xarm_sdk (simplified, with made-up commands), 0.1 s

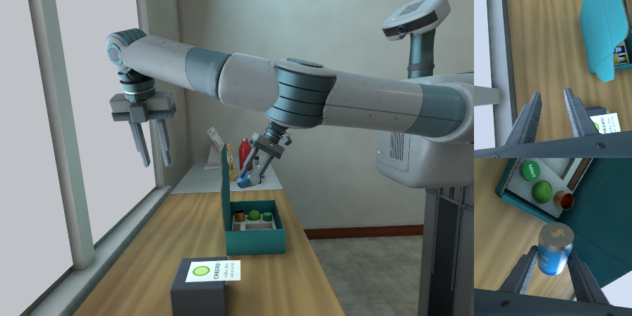R 558 -206 973, 53 3 -85, 78 37 51, 52. L 785 172 1125, 0 -37 -93, -100 0 0, 40. Base. Camera 571 853 1248, 3 -98 -18, -100 -2 -5
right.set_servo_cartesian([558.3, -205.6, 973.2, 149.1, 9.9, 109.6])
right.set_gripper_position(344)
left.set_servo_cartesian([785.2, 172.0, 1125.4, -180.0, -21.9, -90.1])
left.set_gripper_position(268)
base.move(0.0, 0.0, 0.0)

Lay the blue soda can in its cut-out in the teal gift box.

right.set_servo_cartesian([548.5, -146.8, 970.1, 152.8, 19.3, 125.1])
right.set_gripper_position(311)
left.set_servo_cartesian([785.2, 172.3, 1125.5, -180.0, -22.0, -90.1])
base.move(-0.1, -0.1, 0.0)
